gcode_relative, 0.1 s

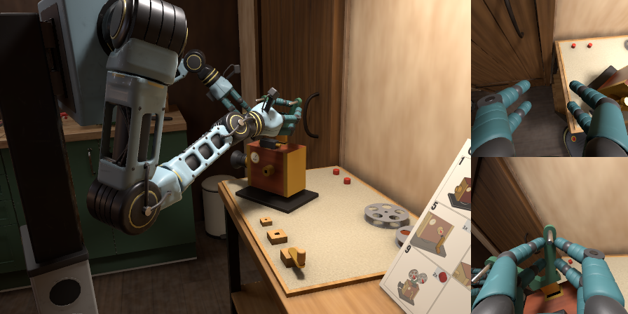R 488 -62 249, 97 24 0, 21 -86 -47, 12, tips 19 -13 131, 19 15 131, -19 15 131, -19 -13 131. L 521 222 208, 58 -28 -76, -42 -91 1, 57, tips 19 37 131, 19 -37 131, -19 -37 131, -19 37 131. Base. Camera -142 -835 456, 49 82 -31, 85 -52 -5

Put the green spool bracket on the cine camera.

T1 G91 G1 X0.0 Y0.0 Z-2.1 A0.0 B0.0 C0.0 S0.0
T2 G91 G1 X0.0 Y0.0 Z0.0 A0.0 B0.0 C0.0 S57.6
